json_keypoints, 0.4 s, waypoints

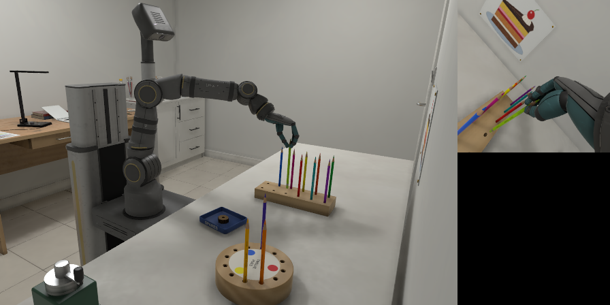R 496 235 988, 25 4 -97, 96 14 25, 1, tips 13 34 104, 20 46 106, 6 48 105. Base. Camera 891 -728 1252, -52 80 -28, 83 55 3
{"arm": {"points": [465.8, 229.6, 1104.4, 485.8, 233.3, 985.6, 505.5, 236.2, 990.8], "thumb": [12.8, 33.7, 103.9], "index": [20.3, 46.3, 105.6], "middle": [5.5, 47.5, 105.2]}, "base": [0.0, 0.0, 0.000]}

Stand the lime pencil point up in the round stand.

{"arm": {"points": [466.3, 221.6, 1106.0, 486.5, 224.8, 987.4, 505.7, 227.6, 992.4], "thumb": [12.9, 36.9, 102.4], "index": [19.3, 44.7, 104.4], "middle": [5.4, 45.9, 103.7]}, "base": [-0.1, 0.0, 0.000]}
